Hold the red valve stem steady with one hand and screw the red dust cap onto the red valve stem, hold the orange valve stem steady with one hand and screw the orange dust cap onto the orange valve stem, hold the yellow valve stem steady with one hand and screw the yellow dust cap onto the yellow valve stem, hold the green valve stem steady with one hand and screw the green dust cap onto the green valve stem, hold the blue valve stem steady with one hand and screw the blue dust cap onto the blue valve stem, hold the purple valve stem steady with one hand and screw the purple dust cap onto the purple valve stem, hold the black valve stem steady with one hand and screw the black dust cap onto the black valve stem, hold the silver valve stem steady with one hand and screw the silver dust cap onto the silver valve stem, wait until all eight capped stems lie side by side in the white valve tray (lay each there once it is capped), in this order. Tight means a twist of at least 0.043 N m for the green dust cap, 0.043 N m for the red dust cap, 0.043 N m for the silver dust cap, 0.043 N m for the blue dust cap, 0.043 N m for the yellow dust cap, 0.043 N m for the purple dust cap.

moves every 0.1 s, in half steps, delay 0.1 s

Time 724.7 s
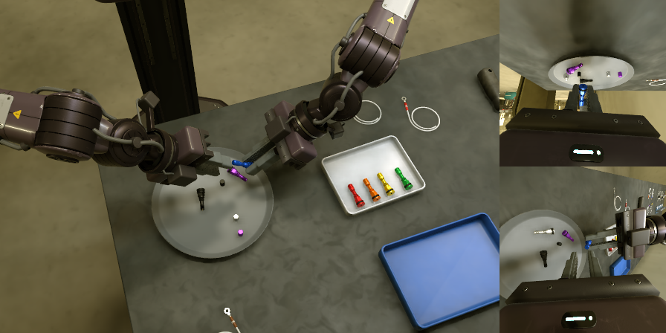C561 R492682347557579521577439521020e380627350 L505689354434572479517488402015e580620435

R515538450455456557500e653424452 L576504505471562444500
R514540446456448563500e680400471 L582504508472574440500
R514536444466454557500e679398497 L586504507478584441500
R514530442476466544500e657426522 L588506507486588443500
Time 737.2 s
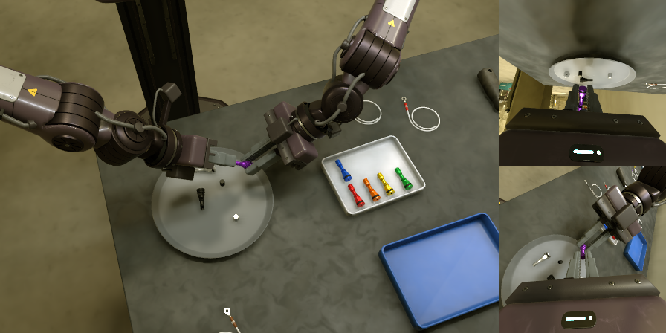C561 R495681352570568521570441461009e381594347 L501690354427564476531500405015e581621437

R504504503
R504504503
R504502503
R504502503
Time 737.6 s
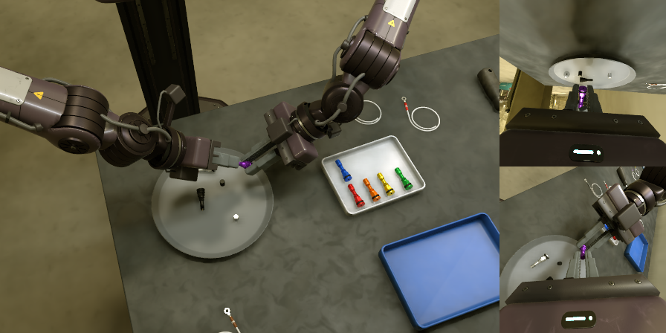C561 R496682352570568521570441461009e382595346 L502690354427564476531500405015e581621437

hold
R500500502504506501500
R500500502533534508500
R499500504566564518500e490526500
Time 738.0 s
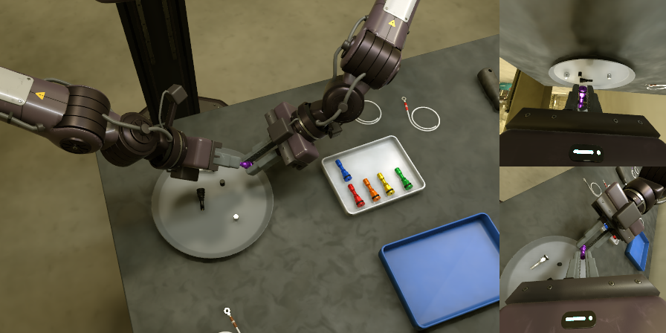C561 R496683352570568521567448447009e382597346 L502690354427564476531500405015e581621437

R500500502579576522500
R500500502581580524500
R500500502581580524500
R499500504581580523500e491528503
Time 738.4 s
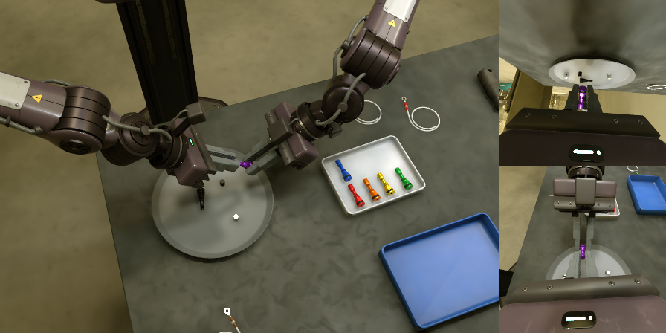C561 R496683352570569521523506403009e379603347 L502690354427564476531500405015e581621437

R499500504583580523500
R499500504581580523500
R499500504581580524500
R499500504583578523500
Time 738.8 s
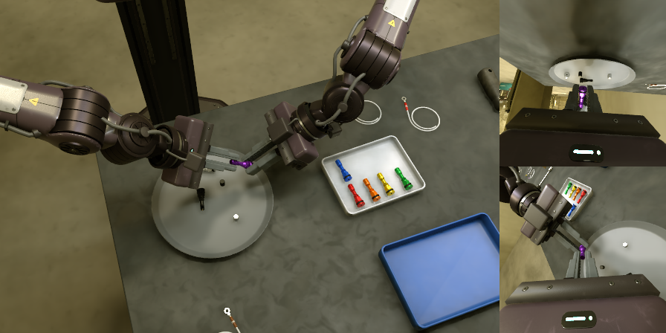C561 R496683352570568520461560430009e376609348 L502690354427564476531500405015e581621437

R501500504581578523500
R501500504581578524500e502524502
R501500504581578524500
R501500504581578523500
